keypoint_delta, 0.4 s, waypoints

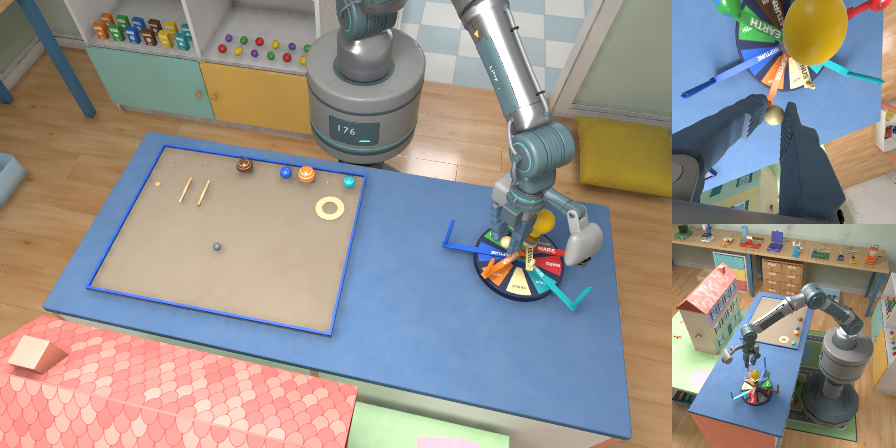R 341 838 513, 8 99 -10, 60 -13 -79, 22. Base. Camera 1009, -1 83 56, 100 1 0

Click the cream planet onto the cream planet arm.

R552514470507498493503501515 B500500500
